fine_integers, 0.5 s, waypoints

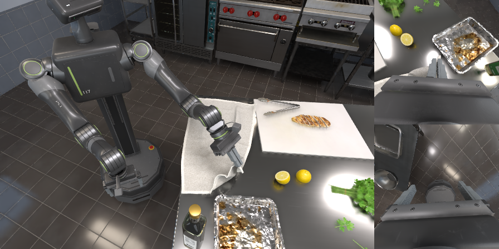R 600 8 25, 0 0 -100, 0 -100 0, 110. L 720 438 152, 64 32 -70, 44 -90 -1, 3. Camera 1060 115 834, -64 23 -73, 35 94 -1
60047,833,2455,31401,-9,-3,11000,71968,43773,15181,-26725,-6172,-11180,293

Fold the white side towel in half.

60072,797,2417,31410,-8,6,11000,76773,45171,12781,-26594,-6386,-11204,346
